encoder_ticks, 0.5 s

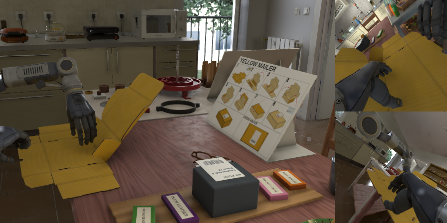R joints -29 -28 6 103 89 -29 -94, 331 10 793, 37 49 -79, 48 63 61, 31, tips 15 24 124, 21 70 126, 4 70 125, -13 70 122, -27 73 109. L joints 10 33 -19 65 45 -85 -72, 527 87 789, 0 0 -100, -19 98 0, 82, tips 15 2 124, 21 -96 125, 4 -95 125, -13 -96 122, -27 -94 107. Torso joints 581. Base. Camera 391 -1042 1219, 36 89 -30, 93 -37 1
1718,1726,2121,3221,3057,1715,982,31,15,24,124,21,70,126,4,70,125,-13,70,122,-27,73,109,2159,2429,1837,2787,2564,1081,1234,82,15,2,124,21,-96,125,4,-95,125,-13,-96,122,-27,-94,107,581,0,0,2048

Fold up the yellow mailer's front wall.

1718,1727,2122,3221,3056,1714,983,32,15,24,124,21,70,126,4,70,125,-13,71,122,-27,73,109,2161,2441,1835,2768,2575,1068,1203,94,15,7,124,21,-101,125,4,-101,125,-13,-101,122,-28,-100,104,581,0,0,2048
